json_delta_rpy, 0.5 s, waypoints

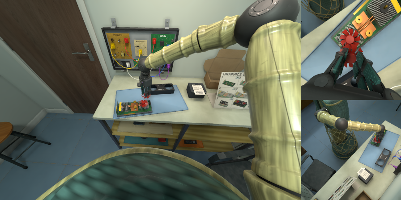R 668 209 138, -1 0 -100, 56 83 -1, 26. Camera 127 21 680, 65 18 -74, 27 -96 0

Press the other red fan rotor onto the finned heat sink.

{"arm": {"position": {"x": -88.8, "y": 125.5, "z": -5.8}, "rotation": {"roll": 0.2, "pitch": 0.1, "yaw": 0.0}, "grip": 0.16}}
